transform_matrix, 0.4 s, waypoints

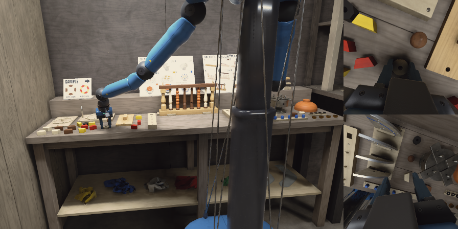R 485 -363 195, 20 3 -98, 46 -88 7, 57. L 396 710 16, 31 5 -95, 17 -98 0, 38. Base. Camera -1044 427 478, 96 -9 -27, -10 -99 -3
right matrix: 0.863 0.462 0.205 0.485 0.465 -0.884 0.033 -0.363 0.196 0.067 -0.978 0.195; gripper: 0.057
left matrix: 0.935 0.174 0.308 0.396 0.165 -0.985 0.054 0.710 0.313 0.000 -0.950 0.016; gripper: 0.038
base: 0.000 0.000 0.000

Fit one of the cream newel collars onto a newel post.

right matrix: 0.955 0.169 0.243 0.460 0.177 -0.984 -0.011 -0.503 0.237 0.054 -0.970 0.161
left matrix: 0.936 0.175 0.307 0.396 0.166 -0.985 0.054 0.710 0.312 0.000 -0.950 0.013; gripper: 0.028
